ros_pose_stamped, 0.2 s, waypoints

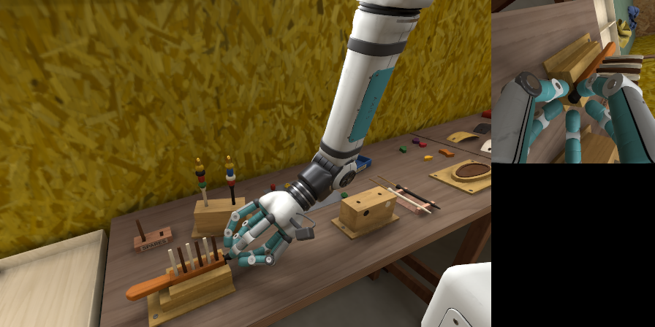R 403 366 52, -30 81 -50, 84 47 27, 28, tips 0 -22 146, 20 -7 145, 13 19 146, -13 17 146, -20 -6 145. Base. Camera 58 343 424, 89 -1 -46, -5 -100 -7
pose: {position: {x: 0.4032, y: 0.3661, z: 0.0516}, orientation: {x: -0.378, y: -0.779, z: -0.347, w: 0.360}}
gripper: {position: 0.0283}
thumb: {thumb_x: 0.0000, thumb_y: -0.0219, thumb_z: 0.1458}
index: {index_x: 0.0203, index_y: -0.0070, index_z: 0.1455}
middle: {middle_x: 0.0132, middle_y: 0.0190, middle_z: 0.1459}
ring: {ring_x: -0.0129, ring_y: 0.0171, ring_z: 0.1459}
little: {little_x: -0.0200, little_y: -0.0064, little_z: 0.1454}
base: {forward: 0.0000, left: 0.0000, turn_left: 0.000}

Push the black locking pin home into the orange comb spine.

pose: {position: {x: 0.4168, y: 0.3289, z: 0.0768}, orientation: {x: -0.377, y: -0.780, z: -0.348, w: 0.359}}
gripper: {position: 0.0623}
thumb: {thumb_x: 0.0000, thumb_y: -0.0402, thumb_z: 0.1463}
index: {index_x: 0.0387, index_y: -0.0123, index_z: 0.1467}
middle: {middle_x: 0.0246, middle_y: 0.0337, middle_z: 0.1465}
ring: {ring_x: -0.0240, ring_y: 0.0324, ring_z: 0.1464}
little: {little_x: -0.0376, little_y: -0.0127, little_z: 0.1462}
base: {forward: 0.0000, left: -0.0001, turn_left: 0.000}
